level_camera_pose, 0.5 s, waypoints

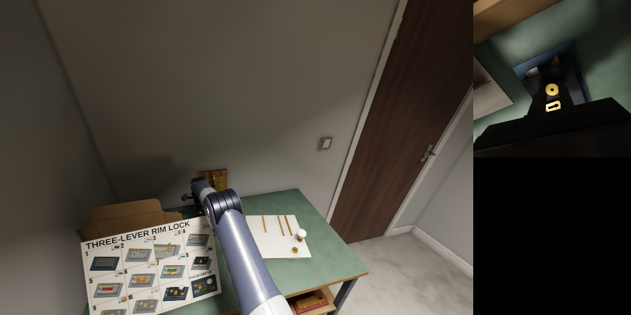R -172 718 655, 0 100 -1, -14 1 99, 25. Base. Camera 776, 0 47 88, 100 0 0
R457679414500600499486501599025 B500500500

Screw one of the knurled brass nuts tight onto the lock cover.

R457679414500600499486501599036
